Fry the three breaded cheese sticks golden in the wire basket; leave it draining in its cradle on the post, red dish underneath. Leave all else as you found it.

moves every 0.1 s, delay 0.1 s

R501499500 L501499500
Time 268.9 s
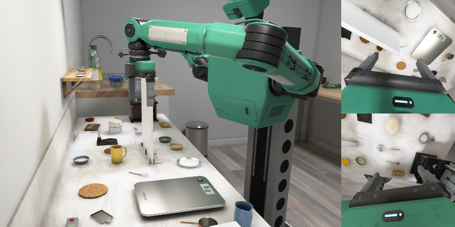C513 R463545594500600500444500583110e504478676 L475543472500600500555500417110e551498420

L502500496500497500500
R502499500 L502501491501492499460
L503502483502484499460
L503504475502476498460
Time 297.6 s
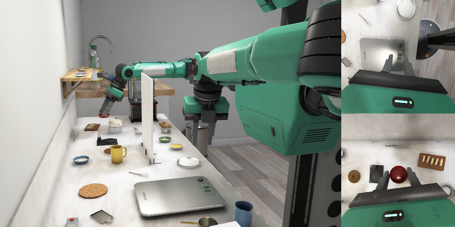C513 R423573563455586477455500589051e527527624 L520563436497597525599501510030e551498334

R520514453500480499500
R517516460500483499500
R513514471499487500500
R509510481499491500500
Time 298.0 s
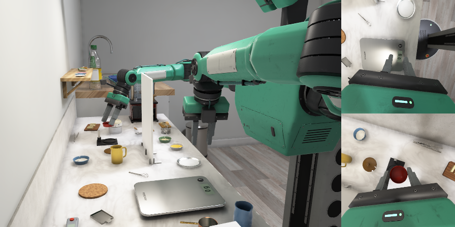C513 R432579544464587466431500573051e523529622 L520563436497597525599501510030e551498334

R504504491
R502501497
hold
hold
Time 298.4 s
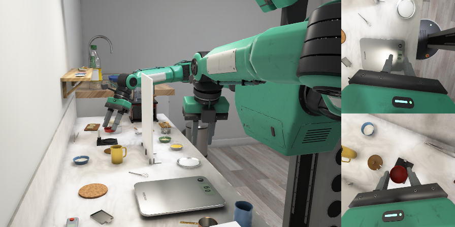C513 R434582539466586462426501567051e521530622 L520563436497597525599501510030e550498334

hold
R500503499
R498508499
R498513498
R498516498
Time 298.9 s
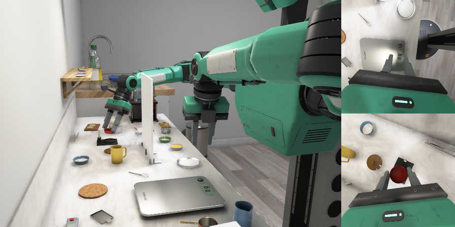C513 R433584539467586462426501567051e521530621 L520563436497597525599501510030e550498334

R499516499
R501515499
R502512499
R501508499
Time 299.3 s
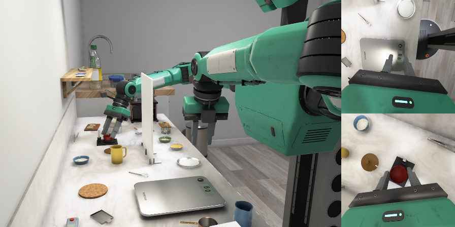C513 R432591538467586462426501567051e520532621 L520563436497597525599501510030e550498334

R501504500
R501501500501500500512
hold
hold
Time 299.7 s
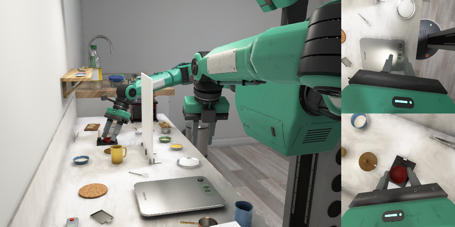C513 R433593538466586462426500567059e519533620 L520563436497597526599501510030e551498334

R501498500
hold
hold
hold
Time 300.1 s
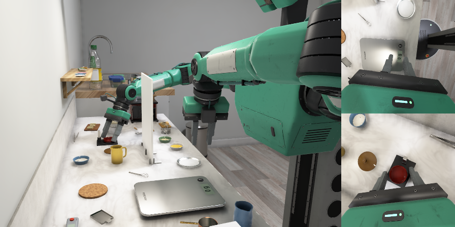C513 R432593538467587463426500567063e519533620 L520563436497597525599501510030e550498334

R504491502
R507483506
R508477512500503500500
R508474517500508499500
